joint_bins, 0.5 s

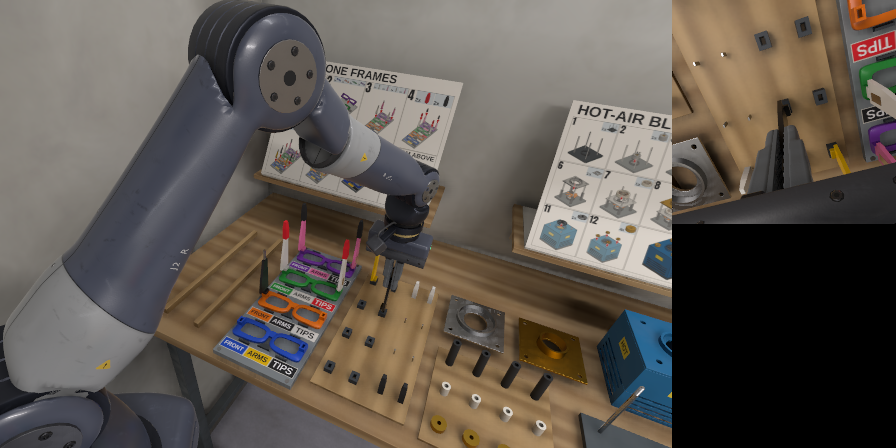R joints 59 48 71 0 60 -25, 331 -458 94, 1 0 -100, 57 82 0, 4. Torso joints 494. Camera -154 -221 568, 81 -19 -55, -18 -98 8

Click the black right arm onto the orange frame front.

115 90 171 128 123 141 1 128
